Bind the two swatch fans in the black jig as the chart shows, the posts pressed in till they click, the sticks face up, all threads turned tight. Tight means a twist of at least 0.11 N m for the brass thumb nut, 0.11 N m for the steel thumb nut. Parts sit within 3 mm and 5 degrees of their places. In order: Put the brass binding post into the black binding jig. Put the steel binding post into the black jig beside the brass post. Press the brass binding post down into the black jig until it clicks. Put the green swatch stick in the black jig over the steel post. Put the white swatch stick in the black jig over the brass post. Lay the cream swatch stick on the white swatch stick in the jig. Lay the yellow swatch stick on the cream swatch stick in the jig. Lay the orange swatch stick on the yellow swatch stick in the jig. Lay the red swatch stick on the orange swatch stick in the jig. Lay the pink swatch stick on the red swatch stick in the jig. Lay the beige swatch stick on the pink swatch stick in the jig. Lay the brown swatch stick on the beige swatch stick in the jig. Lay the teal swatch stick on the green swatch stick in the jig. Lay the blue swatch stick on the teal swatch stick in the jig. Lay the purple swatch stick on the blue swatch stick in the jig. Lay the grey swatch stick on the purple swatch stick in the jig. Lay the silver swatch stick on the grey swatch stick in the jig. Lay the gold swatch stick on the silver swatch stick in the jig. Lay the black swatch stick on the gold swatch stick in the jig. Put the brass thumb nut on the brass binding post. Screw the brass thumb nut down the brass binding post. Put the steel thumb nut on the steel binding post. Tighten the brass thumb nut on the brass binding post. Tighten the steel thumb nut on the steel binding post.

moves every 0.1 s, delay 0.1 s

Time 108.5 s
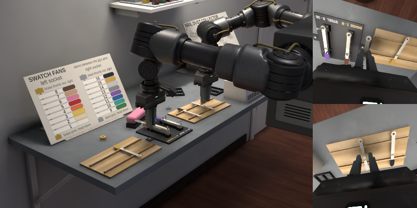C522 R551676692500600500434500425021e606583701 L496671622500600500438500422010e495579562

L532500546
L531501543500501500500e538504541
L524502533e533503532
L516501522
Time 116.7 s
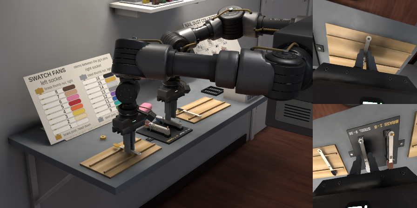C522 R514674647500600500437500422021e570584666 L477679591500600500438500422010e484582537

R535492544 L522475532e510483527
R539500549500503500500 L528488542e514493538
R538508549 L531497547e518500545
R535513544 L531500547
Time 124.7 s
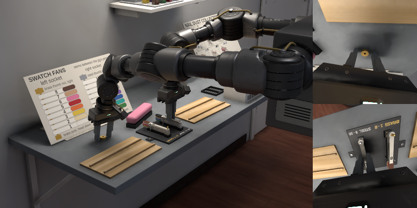C522 R513677646500600500437500422009e568587663 L450685624487598516423500437041e499596568

hold
hold
R501500500
R501499500 L501498500
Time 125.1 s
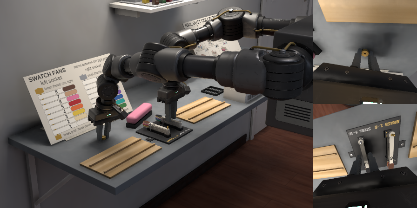C522 R513677646500600500437500422021e568587663 L450685624487598516423500437020e499596568

R501492500 L502492499
R500484501 L505483498
R500471507 L516473497
R501464516501500501519e506471507 L531467498500501500500
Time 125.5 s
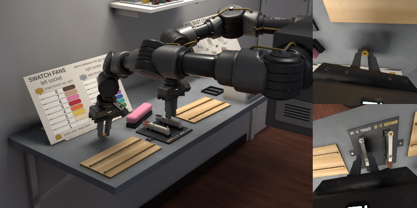C522 R513673647500600500437500422021e569585664 L451681623486598516423500437020e498593566

R502469533503500503500e512472516 L545468501
R502482547504500505500e516482522 L553475504500501499500
R502495556504500506500 L557485505500501499500
R501501559505500506500 L559491506500502499500
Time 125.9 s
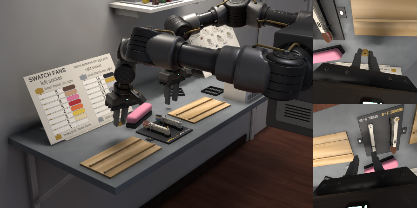C522 R513663660495600504437500422040e573576669 L469670624486598517422500438020e493581558

R502509557505500505500 L560496505
R502515554505500505500 L560499504499502499500e506495510
R502522549504500505500 L559502504e509496515
R502525545504500505500 L556503505
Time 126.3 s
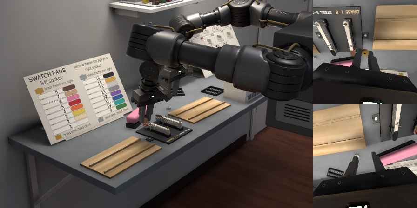C522 R514667682488599509437500422040e579578678 L491668626487598517420500439020e493579558

R501523533503500504500 L544505504500501499500
R500516522 L529505502
R499508510 L514504500
hold
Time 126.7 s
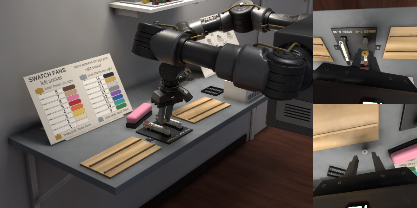C522 R514675694484598512437500422040e582585682 L507670628488598517420500440020e496579563

hold
hold
hold
hold
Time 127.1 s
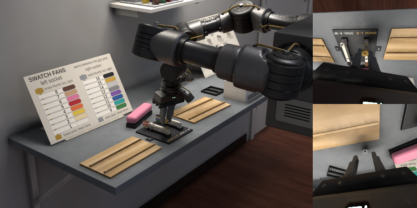C522 R514675694484598513437500422040e582585682 L507670628488598517420500440020e496580564

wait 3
L502500497
L505501493
L505502492
L504504494
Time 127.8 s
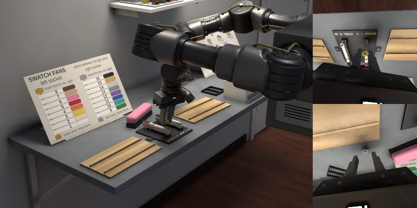C522 R514675694484598513437500422040e582585683 L508671627488598517420500440020e496580563

L502504497
L501503499
L500503500
L500503500
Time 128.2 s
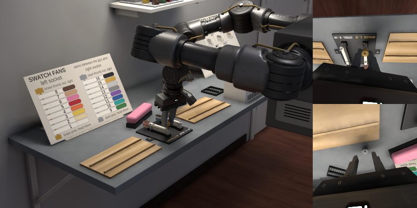C522 R514675694484598513437500422040e582585683 L509672625488598517420500440020e495581562

L501504500
L500503500
L500503500
hold
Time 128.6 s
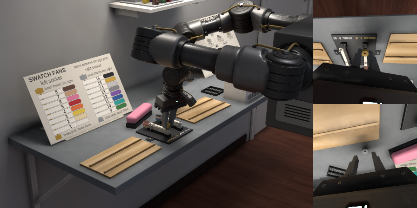C522 R514675694484598513437500422040e582585683 L509673625488598517420500440020e495582563

hold
hold
L500500499500500501510
hold
hold
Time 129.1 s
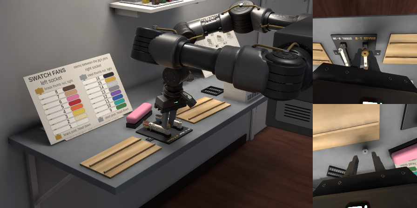C522 R514675694484598513437500422040e582585683 L509674625487598517420500440022e495582563

L500499500
L500499500500500499500
L500500500498500498500
L500501500495500497500
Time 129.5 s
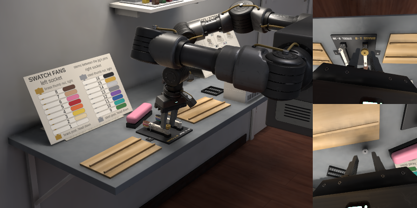C522 R514675694484598513437500422040e582585683 L509674625488598516420500440030e495582563

L501502500491500494500
L501503500489500492500
L500502499490500493500
L500502499492500495500
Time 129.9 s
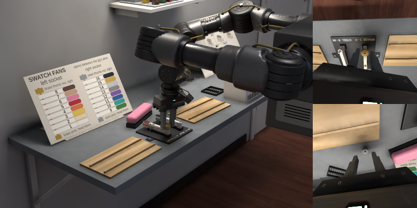C522 R514675694484598513437500422040e582585683 L509674625496600505420500440030e498582566

hold
L501500500
hold
hold
hold
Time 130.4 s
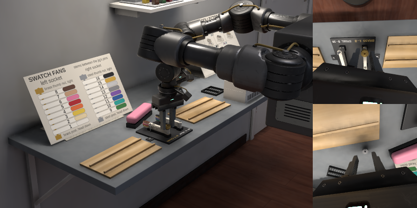C522 R514675694484598513437500422040e582585683 L509675625499600500420500440030e500583570

L500500500500512500488
L500500500500525500500e502491502
L500500500500541500500
L499499500500552500500
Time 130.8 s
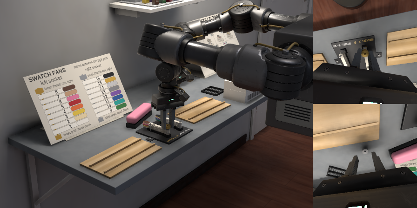C522 R514675694484598513437500422040e582585682 L509675625500600500409500458021e500582570

L500500499499559500500
L500500500500560500500e507482505
L500500500500561500500
L499500500500561500500
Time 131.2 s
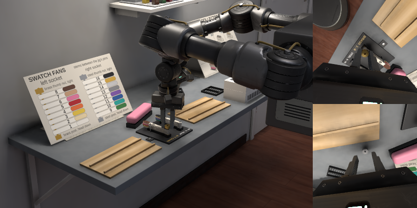C522 R514675694484598513437500422040e582585682 L510675625500600500410500544020e503574572

L499500499500561501500
L499500500500561501500e505492504
L499500500500561500500
L499500500500560500500e501499501
